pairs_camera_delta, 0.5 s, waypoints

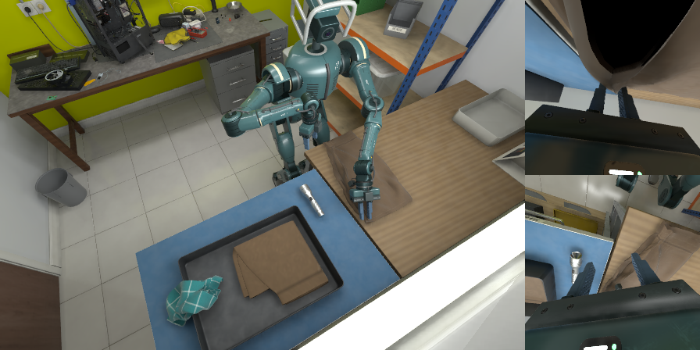R 216 -150 1089, 18 61 77, 55 -72 43, 66. L 440 177 1047, 10 99 12, 99 -10 3, 22. Base. Camera 1021, -4 -54 -84

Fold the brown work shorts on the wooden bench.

R: position x=+0 y=+0 z=+0 | L: position x=-4 y=+0 z=-1 rotation rx=+0.0 ry=+0.0 rz=+0.0 grip=+2 | base forward=+0 left=+0 turn_left=+0.0
